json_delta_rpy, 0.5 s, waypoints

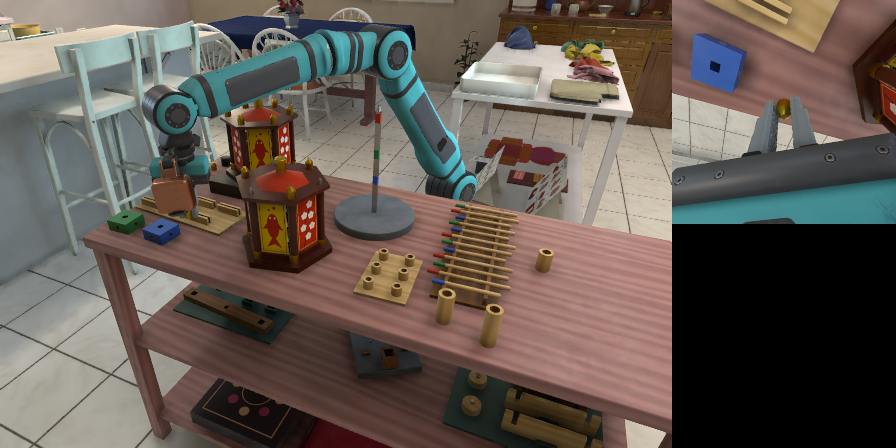R 840 -455 851, 0 0 -100, -49 87 0, 16. Camera 1522 172 1336, -79 -33 -51, -38 93 0

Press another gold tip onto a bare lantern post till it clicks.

{"arm": {"position": {"x": 0.4, "y": 84.2, "z": 103.0}, "rotation": {"roll": 0.0, "pitch": 0.0, "yaw": -5.0}, "grip": 0.00}}
